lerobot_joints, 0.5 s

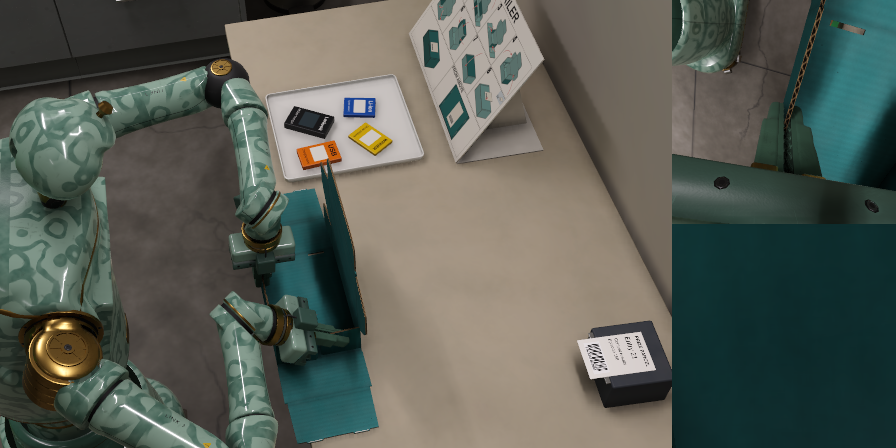R joints 82 42 -90 132 47 -109 126, 540 -145 48, 83 -1 -56, 2 100 1, 3. L joints 107 14 -94 105 130 -104 36, 423 3 60, -8 1 -100, 100 4 -8, 3. Torso joints 214. Base. Camera 387 -1004 1483, 11 61 -79, 98 -20 -2
{"right_j1.pos": 81.8, "right_j2.pos": 42.4, "right_j3.pos": -89.7, "right_j4.pos": 131.7, "right_j5.pos": 47.5, "right_j6.pos": -109.1, "right_j7.pos": 125.9, "right_grip.pos": 2, "left_j1.pos": 107.3, "left_j2.pos": 14.0, "left_j3.pos": -94.2, "left_j4.pos": 105.2, "left_j5.pos": 129.7, "left_j6.pos": -104.4, "left_j7.pos": 35.7, "left_grip.pos": 3, "t1.pos": 213.7, "forward.pos": 0.0, "left.pos": 0.0, "turn_left.pos": 0.0}

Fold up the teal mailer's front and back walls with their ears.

{"right_j1.pos": 80.6, "right_j2.pos": 41.8, "right_j3.pos": -90.4, "right_j4.pos": 130.5, "right_j5.pos": 45.4, "right_j6.pos": -109.0, "right_j7.pos": 126.7, "right_grip.pos": 0, "left_j1.pos": 110.0, "left_j2.pos": 14.9, "left_j3.pos": -93.3, "left_j4.pos": 105.1, "left_j5.pos": 134.2, "left_j6.pos": -105.4, "left_j7.pos": 35.6, "left_grip.pos": 22, "t1.pos": 213.1, "forward.pos": 0.0, "left.pos": 0.0, "turn_left.pos": 0.0}
